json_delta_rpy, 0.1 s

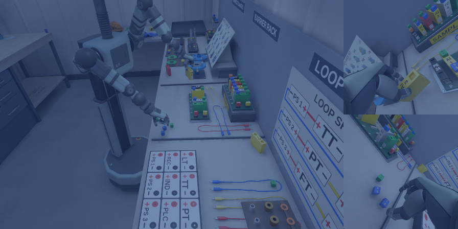R 537 -184 79, 0 0 -100, 86 51 0, 33, tips 13 8 104, 13 71 105, 5 36 62, -8 33 56. L 447 302 186, 0 1 -100, -59 -80 0, 10, tips 13 -22 104, 13 -51 105, 6 -37 53, -8 -36 47. Base. Camera 1097 -883 796, -46 66 -59, 84 53 -7

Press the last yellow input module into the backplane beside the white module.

{"right": {"grip": 0.40}, "left": {"position": {"x": 5.1, "y": -5.7, "z": 0.9}, "rotation": {"roll": 0.0, "pitch": 0.1, "yaw": -3.9}, "grip": 0.00}}
